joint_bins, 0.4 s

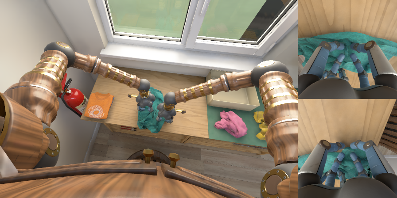R joints 24 74 -134 106 56 -54 -35, 463 -46 859, 0 4 -100, -70 71 3, 33, tips 0 -26 179, 26 0 179, 0 27 179, -27 0 179. L joints 32 73 -130 103 61 -54 -50, 519 92 868, -1 -6 -100, 71 71 -5, 35, tips 0 27 179, 27 0 179, 0 -27 179, -26 0 179. Torso joints 570. Base. Camera 102 10 1795, 46 7 -88, 15 -99 0

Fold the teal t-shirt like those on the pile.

128 128 128 128 127 128 129 24 128 132 128 124 128 128 128 123 128 133 128 128 128 128 128 129 127 128 129 26 128 124 128 124 128 128 128 132 128 133 128 128 128 128 128 128
